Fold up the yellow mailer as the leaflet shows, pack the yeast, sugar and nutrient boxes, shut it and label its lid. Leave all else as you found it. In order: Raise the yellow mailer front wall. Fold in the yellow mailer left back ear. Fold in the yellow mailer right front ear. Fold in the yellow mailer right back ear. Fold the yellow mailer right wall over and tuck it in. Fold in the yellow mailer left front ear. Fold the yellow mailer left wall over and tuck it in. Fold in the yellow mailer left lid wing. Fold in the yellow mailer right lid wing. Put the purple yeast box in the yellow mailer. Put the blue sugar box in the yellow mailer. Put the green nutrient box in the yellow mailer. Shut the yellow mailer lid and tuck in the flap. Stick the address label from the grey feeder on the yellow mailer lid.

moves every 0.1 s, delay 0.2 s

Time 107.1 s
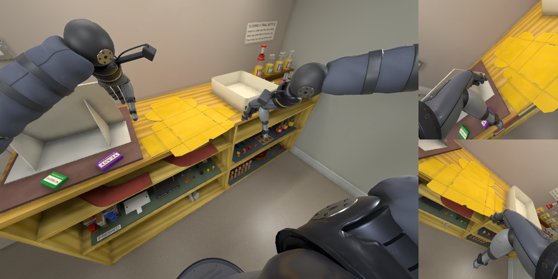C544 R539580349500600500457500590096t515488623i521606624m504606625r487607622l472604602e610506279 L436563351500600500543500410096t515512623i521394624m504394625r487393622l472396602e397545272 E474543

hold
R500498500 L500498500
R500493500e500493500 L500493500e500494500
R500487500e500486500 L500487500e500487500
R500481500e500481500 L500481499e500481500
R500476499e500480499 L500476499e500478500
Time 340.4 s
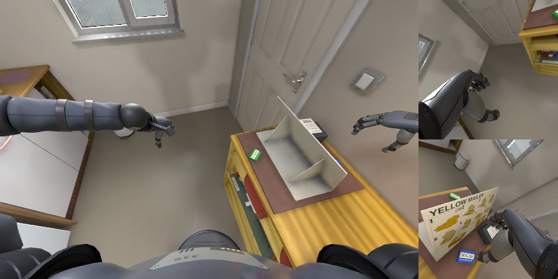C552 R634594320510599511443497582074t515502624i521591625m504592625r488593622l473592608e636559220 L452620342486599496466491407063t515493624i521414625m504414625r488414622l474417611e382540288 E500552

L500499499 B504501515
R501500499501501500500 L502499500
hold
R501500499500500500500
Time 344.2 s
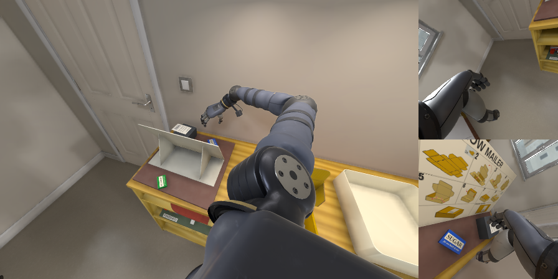C543 R505630416492595529404500473074t515502624i521591625m504592625r488593622l473592608e566559347 L376623243497599485564491424063t515493624i521414625m504414625r488414622l474417611e388544156 E440543

R500509501
hold
hold
hold
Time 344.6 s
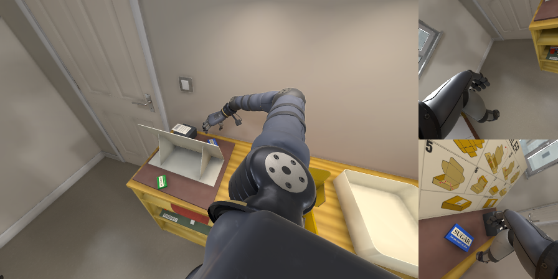C543 R506641417492595530404500473074t515502624i521591625m504592625r488593622l473592608e562558350 L376624243497599485564491424063t515493624i521414625m504414625r488414622l474417611e388544155 E440543

hold
R499503501
R500507500
R500508500499500500500
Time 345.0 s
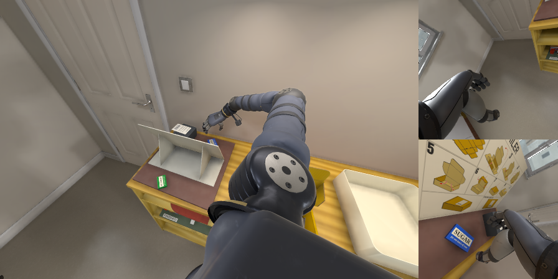C543 R506640417492595530404500473074t515502624i521591625m504592625r488593622l473592608e562558350 L376623243497599485564491424063t515493624i521414625m504414625r488414622l474417611e388544156 E440543

R500508500
R500508500
R500509500499500499500
R500508500
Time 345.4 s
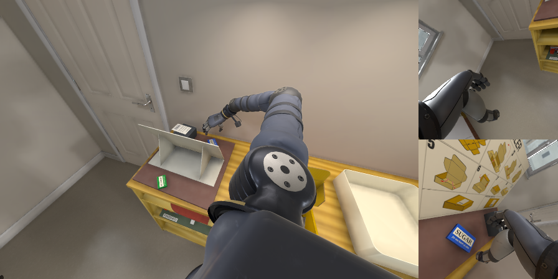C543 R506644417492595529404500473074t515502624i521591625m504592625r488593622l473592608e558557352 L376623243497599485564491424063t515493624i521414625m504414625r488414622l474417611e388544156 E440543

R499507500
R500508500500501500500
R500509499499501500500
R500513500
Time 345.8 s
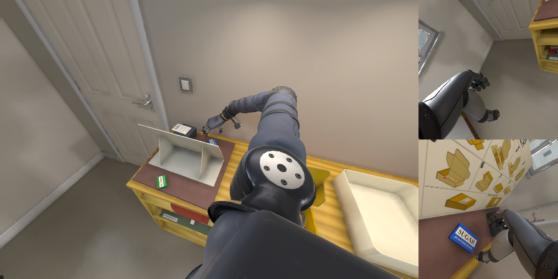C543 R505647417492596528404500473074t515502624i521591625m504592625r488593622l473592608e556558353 L376623243497599485564491424063t515493624i521414625m504414625r488414622l474417611e388544156 E440543

R500518500498500500500
R501521500498501499500
R501522500
R500523500499501500500
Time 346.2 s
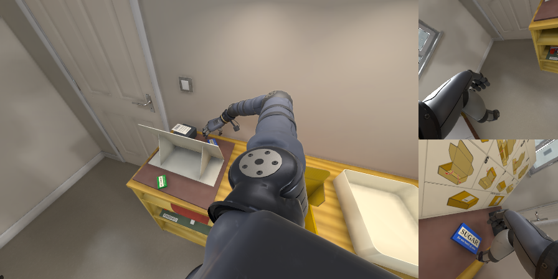C543 R505654417493596526403500474074t515502624i521591625m504592625r488593622l473592608e553564353 L376623243497599485564491424063t515493624i521414625m504414625r488414622l474417611e388544156 E440543

R501528499498501500500
R500528499
R500525500
R500516500
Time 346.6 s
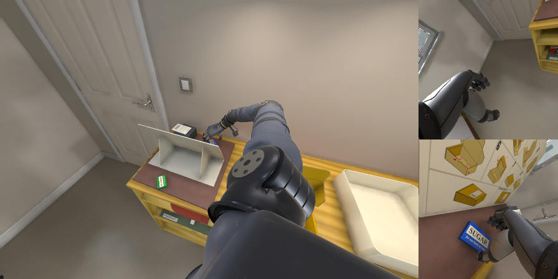C543 R506664417494597523403500476074t515502624i521591625m504592625r488593622l473592608e549574353 L376623243497599485564491424063t515493624i521414625m504414625r488414622l474417611e388544156 E440543

hold
hold
Rt500502500i500497500m500498500r500499500l500498501
Rt500505500i500494500m500495500r500496500l500495501
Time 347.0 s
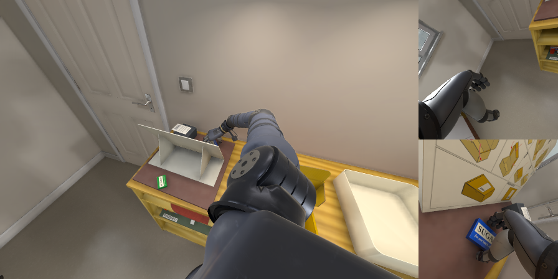C543 R506670417494597523403500475074t515502624i521591625m504592625r488593622l473592608e547578353 L376623243497599485564491424063t515493624i521414625m504414625r488414622l474417611e388544155 E440543

Rt500505500i500494500l500495501
Rt500505500i500494500m500495500r500496500l500495500
Rt500505500i500494500m500495500r500495500l499495500
Rt500505500i500495500m500495500
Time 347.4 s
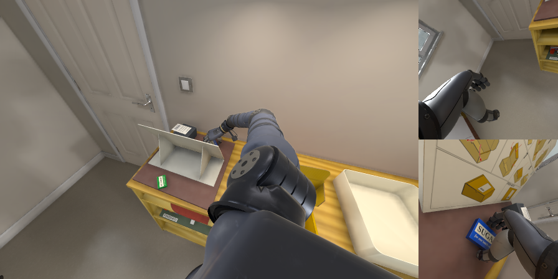C543 R506670417494597524403500476066t515506624i521586625m504588625r488589622l473587609e547578353 L376623243497599485564491424063t515493624i521414625m504414625r488414622l474417611e388544156 E440543

Rt500505500i500495500m500495500r500495500l500495500
Rt500504500i500495500m500495500r500495500l500495500
Rt500504500i500495500m500495500r500495500l500495500
Rt500499500i500501500m500496500r500495500l500495500
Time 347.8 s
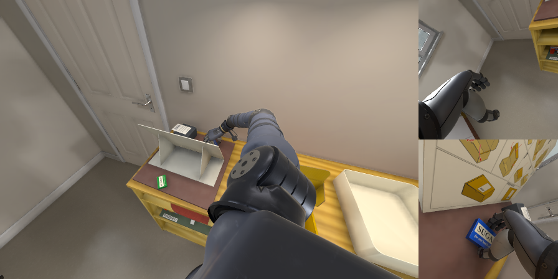C543 R506670417494597524403500476054t515512624i521580625m504581625r488584622l473581609e547578353 L376623243497599485564491424063t515493624i521414625m504414625r488414622l474417611e388544156 E440543

Rt500501500i501500500m500501500r500494500l500498500
Rt500505500i500498500m500501500r500494500
Rt500511499i500495500m500499500
Rt501513499i499493500m500497500
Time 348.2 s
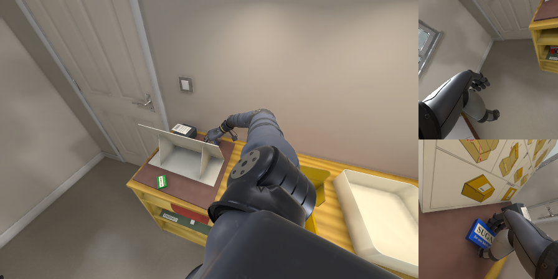C543 R506670417494597524403500476053t515511624i521579625m504579625r488577622l473576609e547578353 L376623243497599485564491424063t515493624i521414625m504414625r488414622l474417611e388544156 E440543

Rt501511499i500493499
Rt501512499i500491499m500495499r500498500l500498500
hold
hold
R500481500r500498499
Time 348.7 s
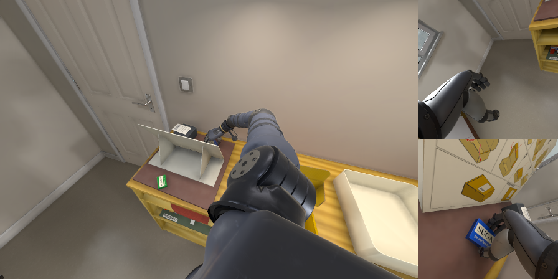C543 R506670417494597524403500476050t515513624i521578625m504579625r488574622l473575609e547578353 L376623243497599485564491424063t515493624i521414625m504414625r488414622l474417611e388544156 E440543

R500462500
R500452500
R498452497
R495452495500501500500
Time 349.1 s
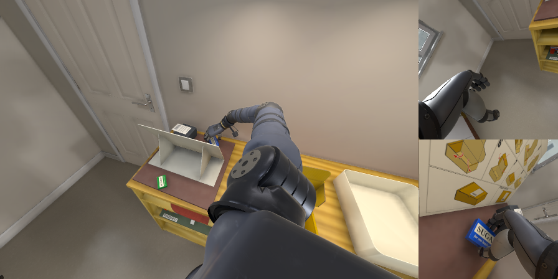C543 R506660417494597524403500476050t516513624i521578625m504578625r488573621l473574609e551571353 L376623243497599485564491424063t515493624i521414625m504414625r488414622l474417611e388544155 E440543

R489453490499502500500
R481455483499503500500t499513499i500493499m500497500r500499500
R474455477500505500500
R470455472500506500500
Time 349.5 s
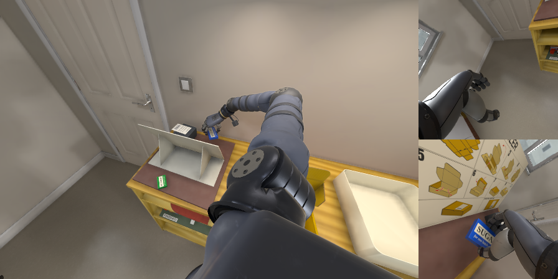C543 R502640414495597524403500478050t516513625i521578625m504578625r488573621l473574609e560558351 L376623243497599485564491424063t515493624i521414625m504414625r488414622l474417611e388544156 E440543

R468454469500506500500
R467455469499506501500
R467455470499507501500
R467455470499507500500e501482496
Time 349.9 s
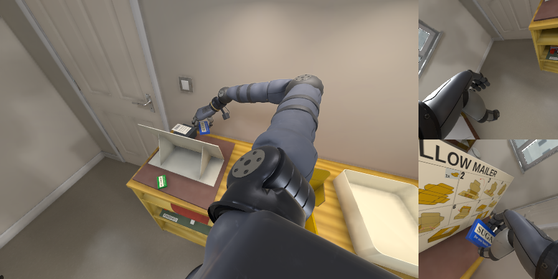C543 R488618401497597524401500487050t515513625i521578625m504579625r488574622l473574609e568545346 L376623243497599485564491424063t515493624i521414625m504414625r488414622l474417611e388544156 E440543

R468455470500506500500e499486498
R468456469500506500500e496493501
R467454470499507501500
R467456469499509500500
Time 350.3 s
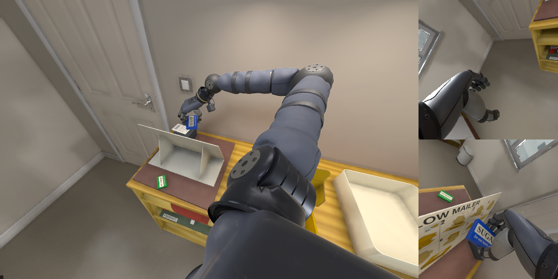C543 R474599388499597525400501496050t515513625i521578625m504579625r488574622l473574609e568539344 L376623243496599485564491424063t515493624i521414625m504414625r488414622l474417611e388544156 E440543

R469458472500510500500
R480473484500508501500
R493490495
hold
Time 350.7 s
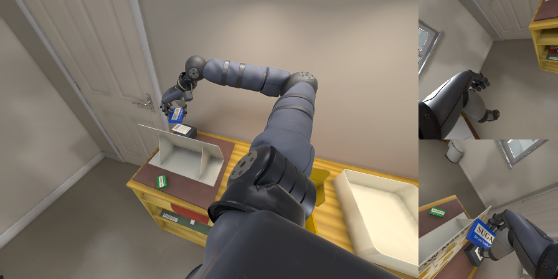C543 R462583377502597525400500508050t515513625i521578625m504579625r488574622l473574609e562549350 L376623243497599485564491424063t515493624i521414625m504414625r488414622l474417611e388544156 E440543

hold
hold
hold
B500500495
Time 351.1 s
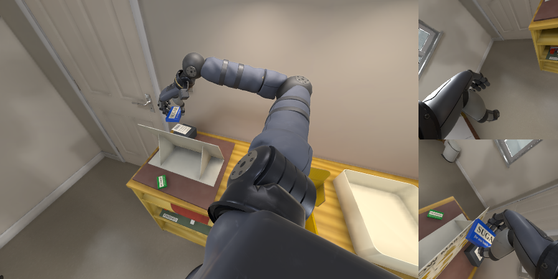C543 R462583377502597524400500509050t515513625i521578625m504579625r488574622l473574609e562549350 L376623243496599485564491424063t515493624i521414625m504414625r488414622l474417611e388544156 E440543

B500500481
R501499501 L501500501 B500500462
B500500449
R503500502 B500500447
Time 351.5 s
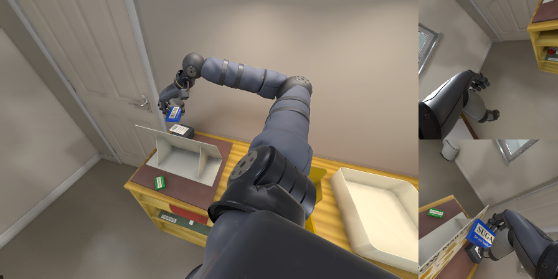C543 R462583377502597524400500509050t515513625i521578625m504579625r488574622l473574609e563549350 L376624243497599486564491424063t515493624i521414625m504414625r488414622l474417611e389544156 E440543

B500500455
B500500472
R498499497 B500500489
R497499496 L498500497 B498500493
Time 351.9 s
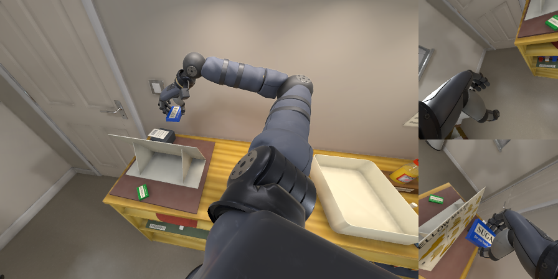C544 R462583377502597524400500509050t515513625i521578625m504579625r488574622l473574609e562548349 L376623243496599485564491424063t515493624i521414625m504414625r488414622l474417611e387544155 E440543

B495500485
B492500473
R505500502 B490500463
B487501454
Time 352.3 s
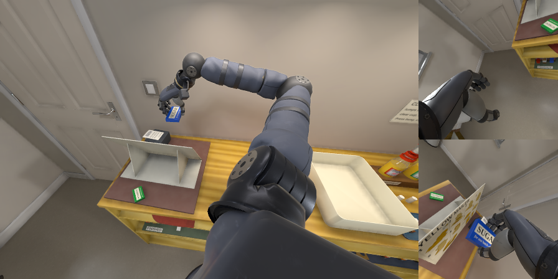C543 R463583377502597524400500509050t515513625i521578625m504579625r488574622l473574609e563549350 L376624243497599485564491424063t515493624i521414625m504414625r488414622l474417611e389544156 E440543

L501499501 B485501446
L500500500 B483501440
B481501434
R501499499 B479501428
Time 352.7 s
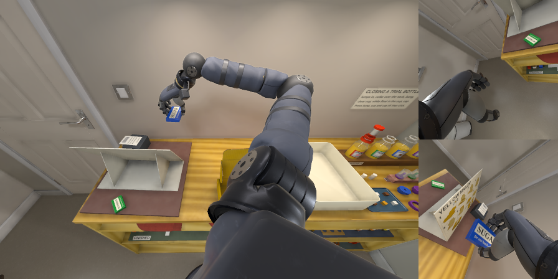C543 R463583377502597524400500509050t515513625i521578625m504579625r488574622l473574609e563548349 L376623243497599485564491424063t515493624i521414625m504414625r488414622l474417611e388544156 E440543

R503499500 B478502423
L502499500 B478502420
B477502419
B477502419
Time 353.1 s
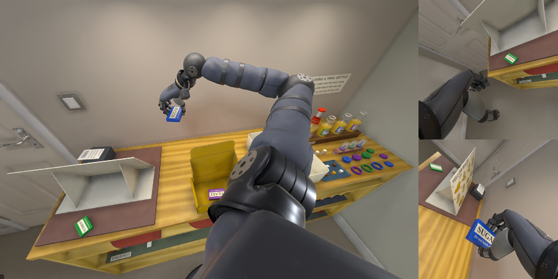C543 R463583377502597524400500509050t515513625i521578625m504579625r488574622l473574609e558547351 L376623243497599485564491424063t515493624i521414625m504414625r488414622l474417611e389544153 E440543

B477502419
L500500499 B478502420
B478502423
Rt501513498r500499500 B479502427
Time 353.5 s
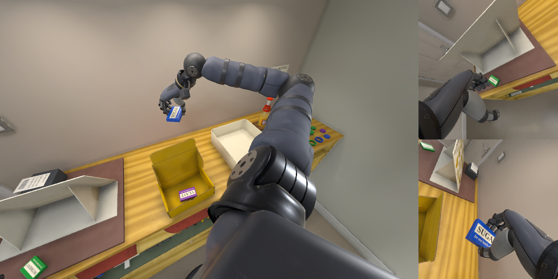C543 R463583377502597524400500509050t515513625i521578625m504579625r488574622l473574609e563547349 L376623243497599485564491424063t515493624i521414625m504414625r488414622l474417611e388544156 E440543

B481502432
B483501439
R498499499 B484501446
B486501453
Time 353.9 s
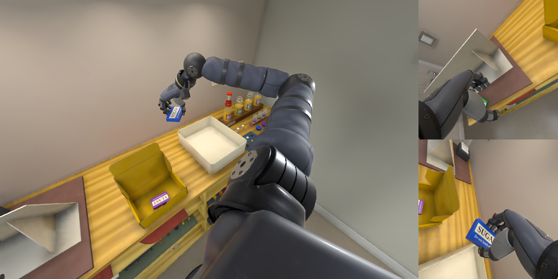C543 R463583377502597524400500509050t515513624i521578625m504579625r488574622l473574609e562547349 L376623243496599485564491424063t515493624i521414625m504414625r488414622l474417611e387544156 E440543

L499500499 B489501460
R499500499 L499500499 B492501470
B495501479
B498501489
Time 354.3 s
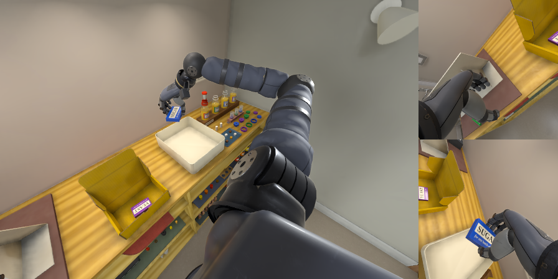C543 R462583377502597524400500509050t515513624i521578625m504579625r488574622l473574609e562548349 L376623243496599485564491424063t515493624i521414625m504414625r488414622l474417611e387544156 E440543

R497500499 L498501498
hold
L500500499
hold
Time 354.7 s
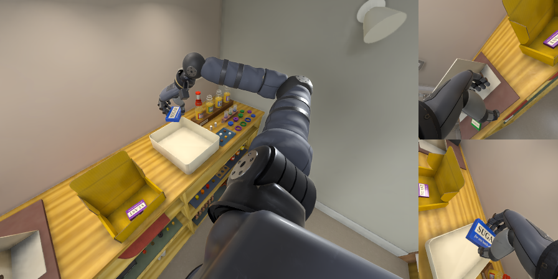C543 R462583377502597524400500509050t515513624i521578625m504579625r488574622l473574609e562549350 L376624243497599485564491424063t515493624i521414625m504414625r488414622l474417611e388544156 E440543

Ri499492499m501496499
hold
hold
B500500500
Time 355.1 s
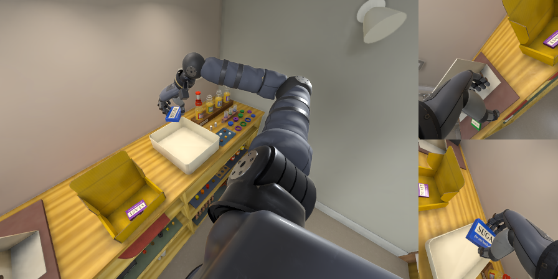C543 R462583377502597524400500509050t515513624i521578625m504579625r488574622l473574609e562549350 L376623243496599485564491424063t515493624i521414625m504414625r488414622l474417611e388544156 E440543

E509501
E531502
E564503
E598504
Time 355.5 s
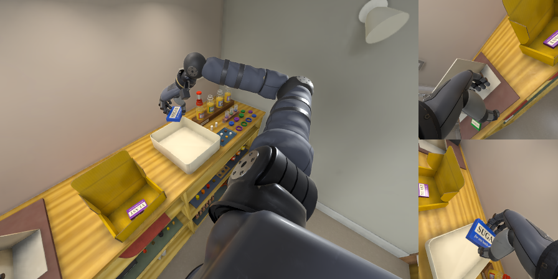C544 R468583379503597524401500513050t515513624i521578625m504579625r488574622l473574609e567549347 L377623248496599485561491421063t515493624i521414625m504414625r488414622l474417611e385544160 E442543

E625506
E640506
E642507
E630506
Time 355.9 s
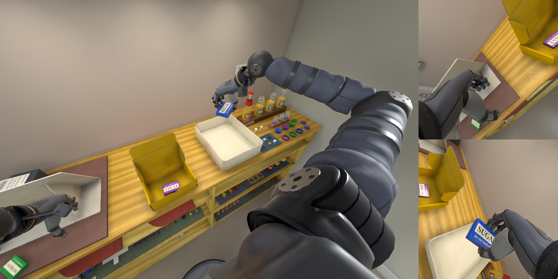C545 R540583376513597520417500556050t515513624i521578625m504579625r488574622l473574609e614548304 L400623300490599489519491402063t515493624i521414625m504414625r488414622l474417611e368543218 E469544

E605505
E571503
hold
hold
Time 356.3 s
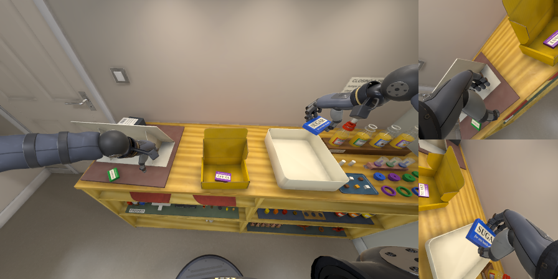C546 R606582340521597512453500588050t515513624i521578625m504579625r488574622l473574609e637548241 L446622339486599495471491405063t515493624i521414625m504414625r488414622l474417611e379543281 E497546

hold
hold
hold
hold
R497502500
